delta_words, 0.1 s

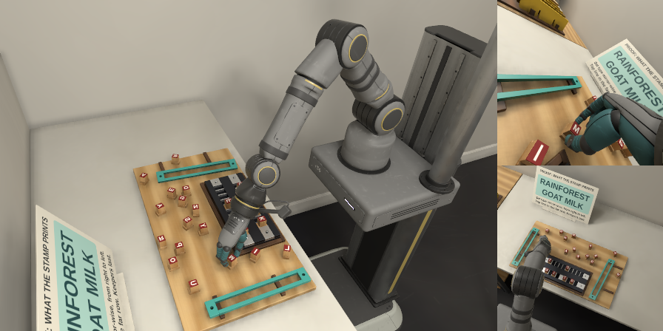R -6 714 539, 0 100 0, -66 0 -75, 12, tips 13 22 104, 13 56 105, 5 36 62. Base. Camera 754, 3 63 77, 100 -5 0

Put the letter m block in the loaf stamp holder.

R close 5t500503500i501495500m500500500 B500500500
